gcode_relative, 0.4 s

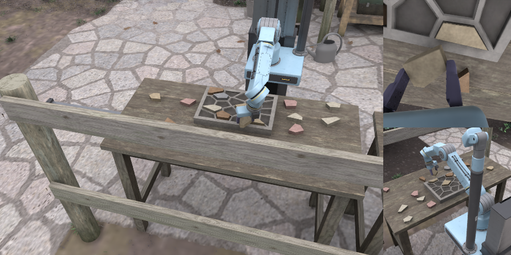R 671 21 96, -19 -9 -98, -43 90 0, 59. Base. Camera 1862 172 1184, -68 -26 -69, -30 95 -6

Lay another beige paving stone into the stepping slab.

G91 G1 X-34.6 Y-52.3 Z0.4 A0.3 B-0.2 C-41.0 S49.8
